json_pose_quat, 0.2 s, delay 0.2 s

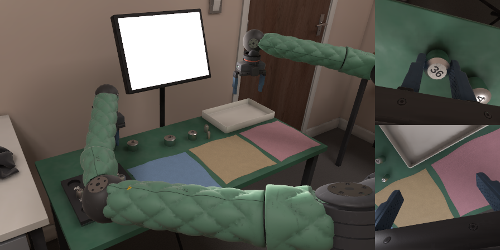R 893 30 202, 0 0 -100, 0 -100 0, 110. L 892 613 25, 0 0 -100, 26 -96 0, 35. Base. Camera -249 696 727, 83 -29 -48, -31 -95 4
{"right": {"position": [0.893, 0.030, 0.202], "rotation": [0.001, 1.000, 0.000, -0.001], "gripper": 0.110}, "left": {"position": [0.892, 0.613, 0.025], "rotation": [0.000, 0.991, 0.133, 0.000], "gripper": 0.035}, "base": [0.000, 0.000, 0.000]}

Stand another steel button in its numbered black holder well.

{"left": {"position": [0.892, 0.614, 0.044], "rotation": [0.000, 0.991, 0.133, -0.001], "gripper": 0.000}}
